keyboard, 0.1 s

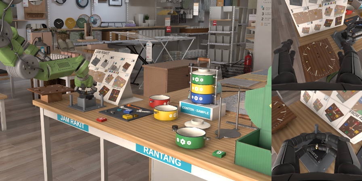R -260 378 1695, 0 66 76, 100 0 0, 0, tips 18 -8 130, 18 5 130, -18 10 131, -18 -10 131. L -488 253 1827, 72 64 26, 34 0 -94, 126, tips 18 74 147, 18 -74 147, -18 -74 147, -18 74 147. Base. Camera 462, 0 22 98, 100 0 0

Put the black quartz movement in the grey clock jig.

R> thumb 0 -3 1 index 0 4 1 middle 0 2 1 ring 0 -2 1
